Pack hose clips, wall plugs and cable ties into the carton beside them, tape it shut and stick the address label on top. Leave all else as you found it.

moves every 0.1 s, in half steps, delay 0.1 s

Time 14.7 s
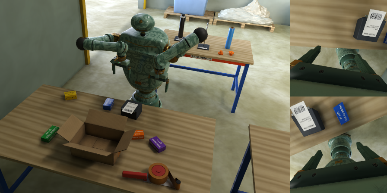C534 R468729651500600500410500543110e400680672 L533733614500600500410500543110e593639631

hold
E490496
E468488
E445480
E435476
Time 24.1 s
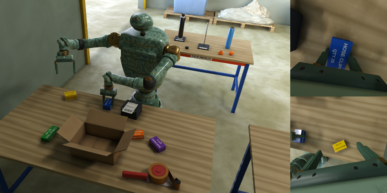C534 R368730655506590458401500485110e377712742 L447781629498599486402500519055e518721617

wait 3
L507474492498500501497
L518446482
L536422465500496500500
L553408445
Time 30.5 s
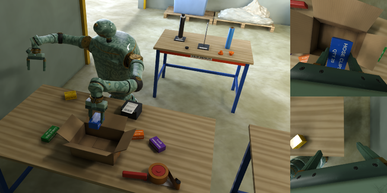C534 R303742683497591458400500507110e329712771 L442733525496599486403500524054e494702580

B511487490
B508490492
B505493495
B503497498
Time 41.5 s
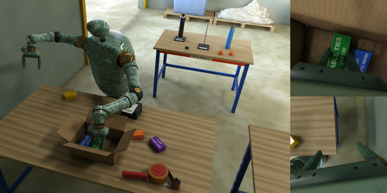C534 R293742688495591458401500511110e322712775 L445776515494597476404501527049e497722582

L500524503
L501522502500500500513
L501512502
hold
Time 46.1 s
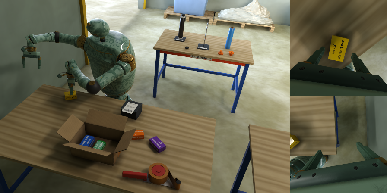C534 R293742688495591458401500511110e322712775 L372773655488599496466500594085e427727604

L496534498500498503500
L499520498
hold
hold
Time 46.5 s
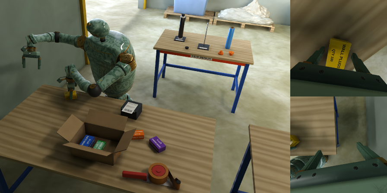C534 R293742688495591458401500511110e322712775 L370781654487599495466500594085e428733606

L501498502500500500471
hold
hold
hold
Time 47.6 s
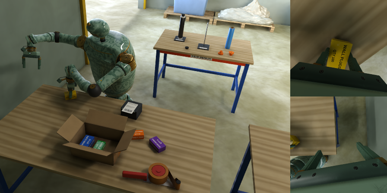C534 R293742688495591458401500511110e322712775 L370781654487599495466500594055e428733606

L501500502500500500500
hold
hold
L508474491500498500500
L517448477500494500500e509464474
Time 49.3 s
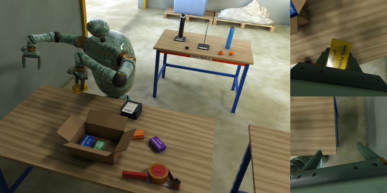C534 R293742688495591458401500511110e322712775 L405731602489599491431499573054e472695580

L576494387499480498500
L576498387499480498500
L577500384500478500500
L579502384500478500500
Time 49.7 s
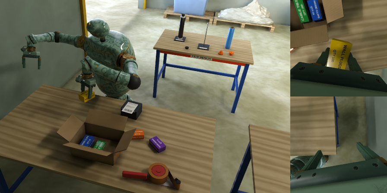C534 R293742688495591458401500511110e322712775 L421730578491599489421499561054e493698580

L579506384499480498500
L578510385499480498500
L576516387499480498500
L576522387497478500500
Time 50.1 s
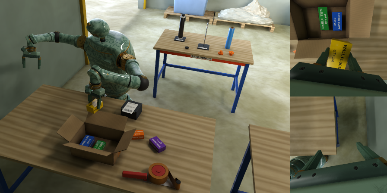C534 R293742688495591458401500511110e322712775 L438732553493599489412499548054e505701583

L576524387497478500500
L576526387499480498500
L570526397497482500500
L562524410497484500500
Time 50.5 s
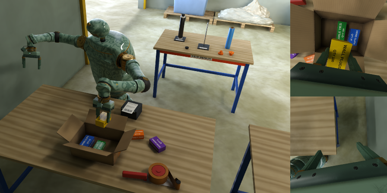C534 R293741688495591458401500511110e322712775 L455738529495599488406499535054e508704583

L549516431497486500500
L530512455499490498500
L517504477
hold
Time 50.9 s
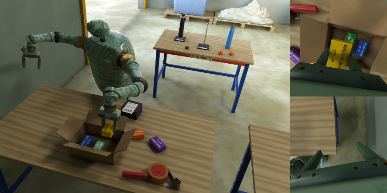C534 R293742688495591458401500511110e322712775 L463741516496599488404500527054e504706582

hold
hold
L498522501502500499500
L498548501504500499500
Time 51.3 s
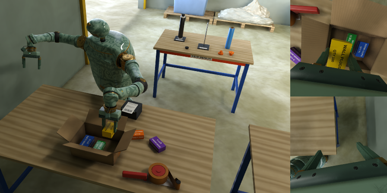C534 R293742688495591458401500511110e322712775 L464742516497599487404500526054e503706582

L497570503507500499500
L498584504509500498500
L498588504
L498584501
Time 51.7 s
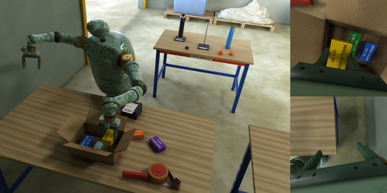C534 R293742688495591458401500511110e322712775 L463758516498600493404500527054e502711582

L500572500
L500560500
L501544502
L501532502501500502500
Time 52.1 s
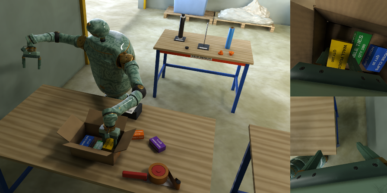C534 R293742688495591458401500511110e322712775 L463774516498600493404500527054e502718582

L500524500
L500520500500500500513
L498512501
hold
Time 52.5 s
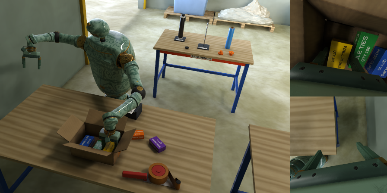C534 R293742688495591458401500511110e322712775 L463779516498600493404500527067e501720583

hold
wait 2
L501478502
L501452502
L498424504
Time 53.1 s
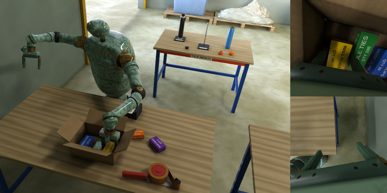C534 R293742688495591458401500511110e322712775 L463778516498600493404500527067e501720583

L489408512
L466414534497500500500
L444432554496500501500
L430448566496500501500
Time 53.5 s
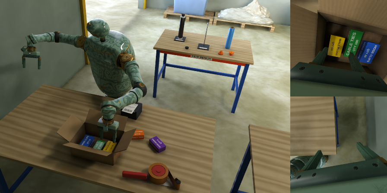C534 R293742688495591458401500511110e322712775 L459761520498600492404500527067e503714582

L427458568496500501540
L433464563496500501540
L445470553498500501529
L460478540
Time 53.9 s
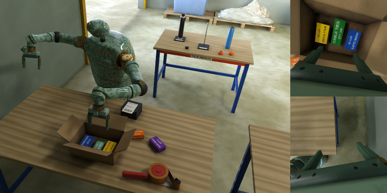C534 R293742688495591458401500511110e322712775 L444750533497599487404501527108e503711582

L473486526498500501500
L485494513
L495498504
hold
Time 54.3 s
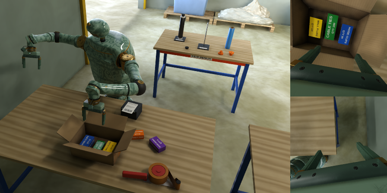C534 R293742688495591458401500511110e322712775 L437747539496599486404500526110e501709581

hold
L500524503
L500550506503500500500
L500558506
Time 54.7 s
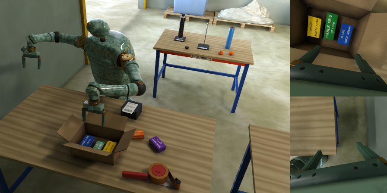C534 R293742689495591458401500511110e322712775 L437751540496599487404500527110e501710581

L498554504
L500552503
L500550503
L498540507
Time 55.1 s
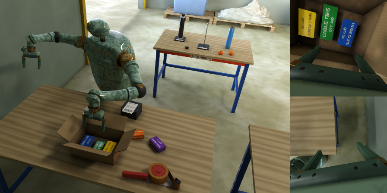C534 R293742688495591458401500511110e322712775 L437763540496599487404500527110e502715582

L495528512
L492512518
L489502528
L486498541
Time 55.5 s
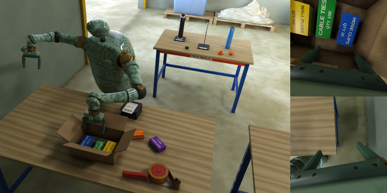C534 R293742688495591458401500511110e322712775 L435768543496599487404500526110e502718582

L480498557
L478500566
L478500569
L479500568
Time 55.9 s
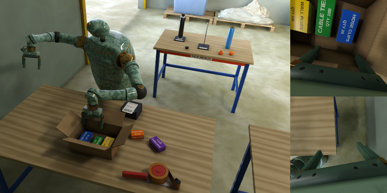C534 R293742688495591458401500511110e322712775 L431768555496599487404500526110e503718583

L478498569
L478498569
L479500568
L479500568
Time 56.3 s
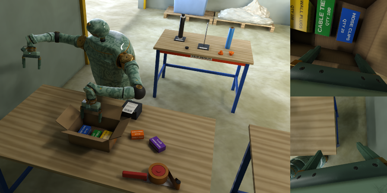C534 R293742688495591458401500511110e322712775 L426768570496599487404500526110e501717582

L479500568
L478500566
L478500566
L479498568
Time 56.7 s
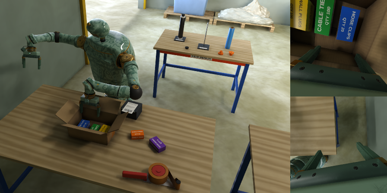C534 R293742688495591458401500511110e322712775 L421768585496599487403500526110e496717581

L478498569
L478500566
L480500565
L483500557e455504499
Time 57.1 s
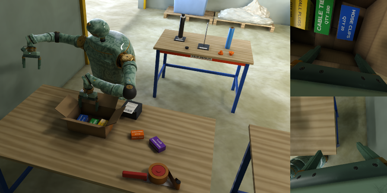C534 R293742688495591458401500511110e322712775 L416768599496599487404500526110e487717579

L485498544
L492500525
hold
hold
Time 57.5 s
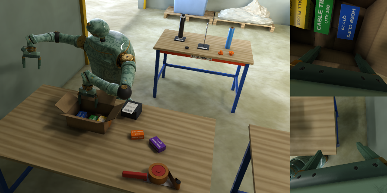C534 R293742688495591458401500511110e322712775 L414768607496599487404499526110e479717579

hold
R518500482499490498460 L502476499
R539502456496480498460 L503448495
R562504428493468495460 L505416490
R582506408492458494460 L510398487
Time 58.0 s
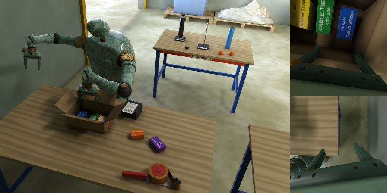C534 R297742684499590457400501503074e320715772 L414763607496599487404499526110e480713579

R590506399489452494460 L523398475502502499500e533434501
R593504396489450494460 L543414461503500497500e556456504
R594504398489452494500 L568452444505500496500
R594506398489452494500 L586486431506500498500
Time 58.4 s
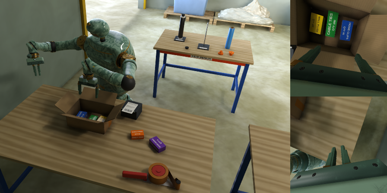C534 R315744663519587454405505469000e316727752 L419742601496599488404499527110e487699579

R593506399491452492500 L593502425507500496500
R594506401491452492500e518532377 L595504423507500496500
R592506402489452494500e529528377 L595504423507500496500
R592506402489452494500e539518377 L595504426507500496500
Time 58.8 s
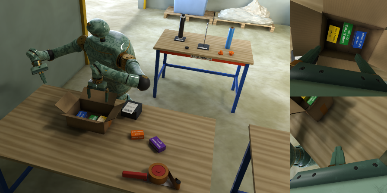C534 R335745640540582459423506436000e317734726 L438740585498600494404499527110e510702584

R591506403489452494500e547508377 L584504432506500498500
R589506407489452494500e557500382 L571502444503502497500
R580506415490458495500e559492394 L553502457503500497500
R566504430492466497500e558486411 L535500473
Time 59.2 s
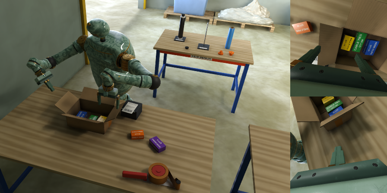C534 R355747619557577472453504412000e327736699 L457741571499600499404500528110e524704592

R546504450495476497500 L518500487
R529502467495484497500
R514502485
hold
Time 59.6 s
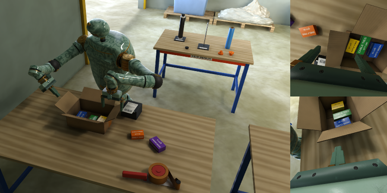C534 R367748607564574482472501404000e338733684 L462741567500600500404500527110e527704594

R498498501
R498498501500500500500
hold
hold
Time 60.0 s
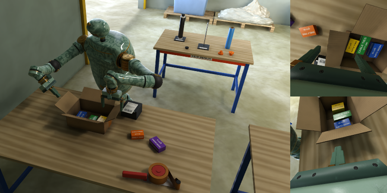C534 R367748606565574482473500404000e338733683 L462741567500600500404500527110e527704593

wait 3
R498498501
hold
hold
R501498502
hold
R507504499 L501506502
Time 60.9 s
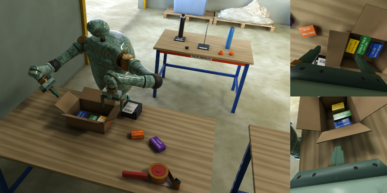C534 R367747606565574482473500404000e338733683 L462741567500600500404500527110e527704593

R516514494 L500520503
R526526491 L500534503
R535536491 L501544502
R539526493 L501540502
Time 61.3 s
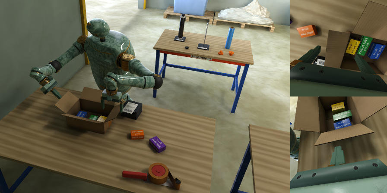C534 R370751605565574482473500404000e340735682 L462746567500600500404500527110e527705594

R539502490498500501500 L498524501
R536482490 L488506505
R535470491 L471490509
R530468492 L464478513
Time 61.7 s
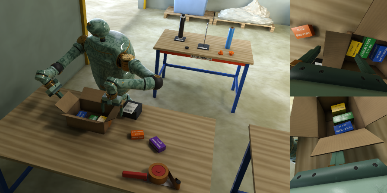C534 R378752602564574481473500404000e344737680 L461752567500600500404500527110e527706594

R530472492 L467474510
R535478491 L468474512
R539482490 L464474513
R543486489 L459476514
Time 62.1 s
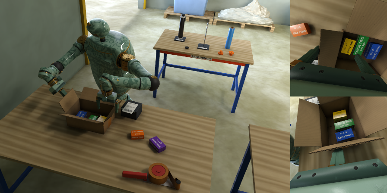C534 R385747600564575482473500404000e346734677 L453747570500600500404501527110e521705590

R549492489 L452480515
R551498488 L449486518
R552506487 L449492518500502500500
R549514487 L451500516
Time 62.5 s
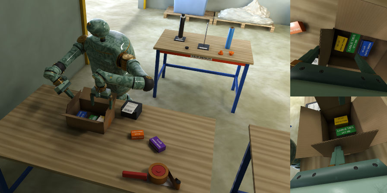C534 R395745598564574482473500404000e350733673 L443742572500600500404501527110e512704585

R543518489 L454506514
R539522490 L456512514
R534524494 L461520513
R527528495 L465526512
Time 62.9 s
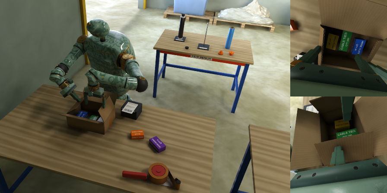C534 R404749595564574482473500404000e356735671 L433744575501600500404501528110e503704582

R520528496 L469530511
R514528498 L475532508
R510526499 L480532507
R507520499 L485532505
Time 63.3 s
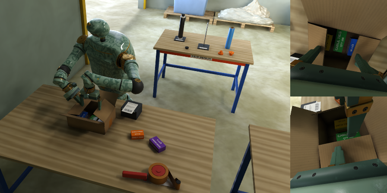C534 R408755594564574482473500404000e360738671 L426750577501600500404501528110e497707580

L490530504
R501492504 L494528502
R502468511 L497528503
R506442529e481490503 L500520503
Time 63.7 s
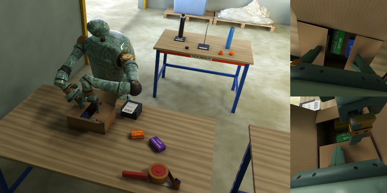C534 R409756594564574482473500404000e360739671 L424757578501600500404501528110e495710580

R512420553 L501508502501500502500
R516420576 L501502502
R521440595500500500500
R525468608
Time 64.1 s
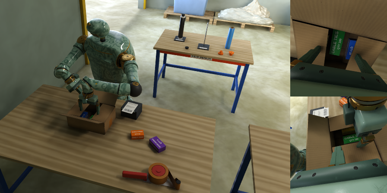C534 R412741605564574481472499404000e353736673 L423759578501600500404500528110e495712580

R528496616e458526544
R525520608e471540546
R520538588e484548546
R514546559
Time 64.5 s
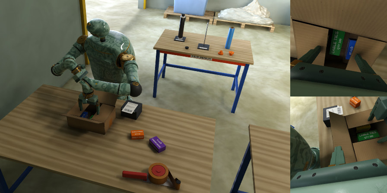C534 R418740628564574481472499404000e344741682 L423759578500600500404500528110e495712580

R508544528
R499528496
R491502471
R489482459
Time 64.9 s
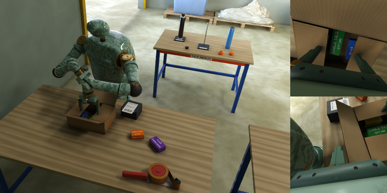C534 R419748635564574481473500404000e344749688 L423759578500600500404500528110e495712580

R488472458
R486472454
R486472446e514472470
R483478438e519474467
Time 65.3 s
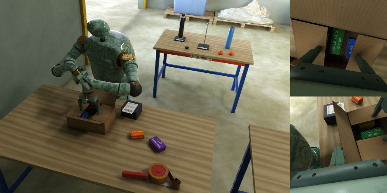C534 R416742625564574482473500404000e345741681 L423759578500600500404500528110e495712580

R482488431e522476468
R484500429e525480471
R487510432e530488474
R489522438
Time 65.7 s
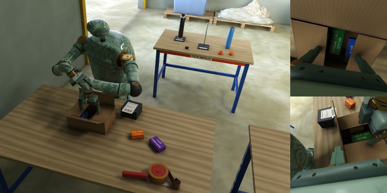C534 R413738613564574482473500404000e349736676 L423759578500600500404500528110e495712580

R492534441
R492538451
R494540460
R498542467
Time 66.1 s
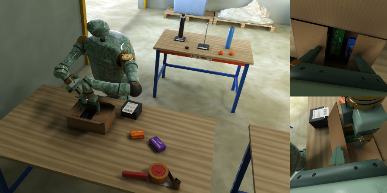C534 R410744601565574482473500404000e355736672 L423759578501600500404501528110e495712580

R499542474
R501542483
R501540489
R502530493
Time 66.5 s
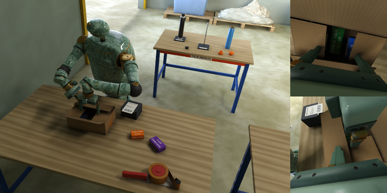C534 R409753595565574482473500404000e359738671 L423760578501600500404501528110e495712580

R503518497
R502512499501500502500
hold
hold
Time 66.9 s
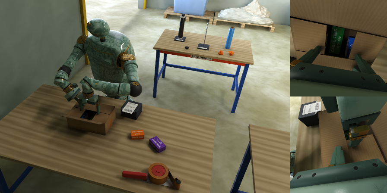C534 R410755594565574481473500404000e360739671 L423759579501600500404500528110e495712580

hold
hold
L500500497
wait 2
L500502500
hold
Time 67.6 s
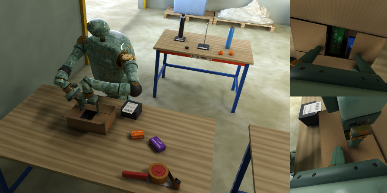C534 R410755594565574482473500404000e360739671 L423759578500600500404500528110e495712580

L500496497500498500460
L507470483500498500460
L511442467500496503468
L505422445
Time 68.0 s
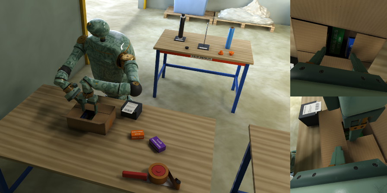C534 R410755594565574482473500404000e360739671 L424757577501600500404500527070e495710580

L496416425
L489432404
L488458389e449488493
L486482377e434502494
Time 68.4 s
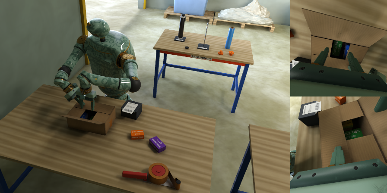C534 R410755594565574482473500404000e360739671 L423740561499600500403499526061e492702579

L486500377e426508497
L490528406
L494552441
L498556470
